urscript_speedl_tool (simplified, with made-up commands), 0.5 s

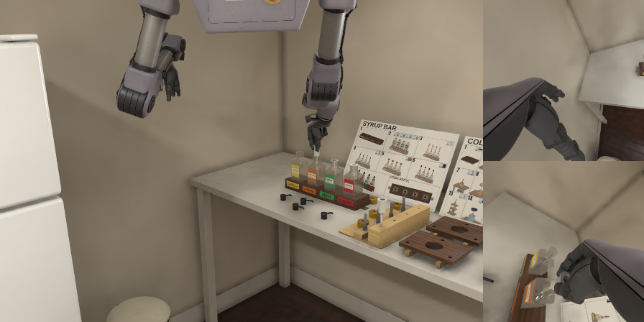R 277 508 1835, 5 100 4, -26 -3 97, 11, tips 15 32 124, 21 57 125, 5 60 125, -12 43 56, -28 40 51. L -262 267 1739, 0 100 0, -8 0 -100, 96, tips 15 12 123, 26 -105 124, 5 -106 125, -16 -106 122, -40 -102 103. Base. Camera 703, -1 29 96, 100 4 0

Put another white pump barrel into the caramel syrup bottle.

right: speedl(in_tool([0.003, -0.003, 0.048, 0.00, 0.00, 0.00]), a=5)
right: rq_move(255)
right: set_thumb([0.000, 0.000, 0.000])
right: set_index([0.000, 0.000, 0.000])
right: set_middle([0.000, 0.000, 0.000])
right: set_ring([0.000, 0.000, 0.000])
right: set_little([0.000, 0.000, 0.000])
left: speedl(in_tool([0.000, 0.000, 0.000, 0.00, 0.00, 0.00]), a=5)
left: rq_move(0)
left: set_thumb([0.000, 0.000, 0.000])
left: set_index([0.000, 0.000, 0.000])
left: set_middle([0.000, 0.000, 0.000])
left: set_ring([0.000, 0.000, 0.000])
left: set_little([0.000, 0.000, 0.000])
set_base([0.000, 0.000, 0.000])
